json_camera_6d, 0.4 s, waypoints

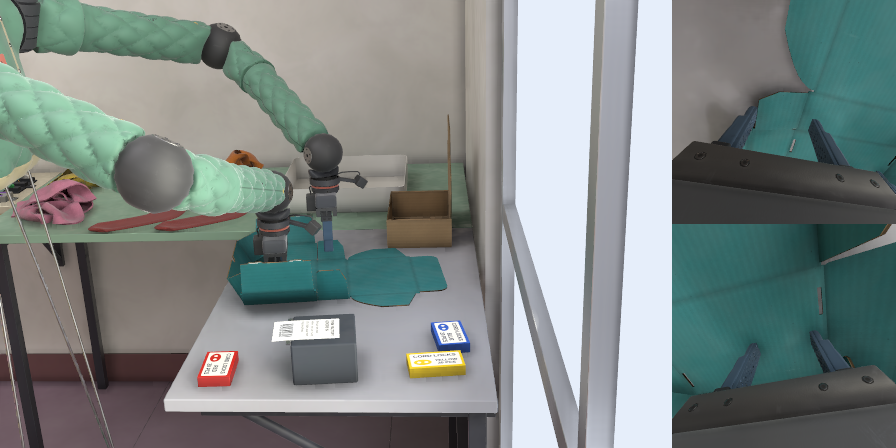R -121 131 1874, 5 95 32, 3 32 -95, 70. L -18 39 2055, 5 96 27, 2 27 -96, 73. Base. Camera 736, -5 -95 -32
{"right": {"position": [-0.121, 0.131, 1.874], "rotation": [0.998, -0.061, 0.014, 0.033, 0.320, -0.947], "gripper": 0.070}, "left": {"position": [-0.018, 0.039, 2.055], "rotation": [0.998, -0.057, 0.003, 0.019, 0.274, -0.962], "gripper": 0.073}, "base": [0.000, 0.000, 0.000]}

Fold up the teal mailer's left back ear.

{"right": {"position": [-0.120, 0.142, 1.878], "rotation": [0.998, -0.062, 0.016, 0.035, 0.322, -0.946], "gripper": 0.070}, "left": {"position": [-0.019, 0.021, 2.022], "rotation": [0.998, -0.063, 0.000, 0.016, 0.253, -0.967], "gripper": 0.061}, "base": [0.000, 0.000, 0.000]}
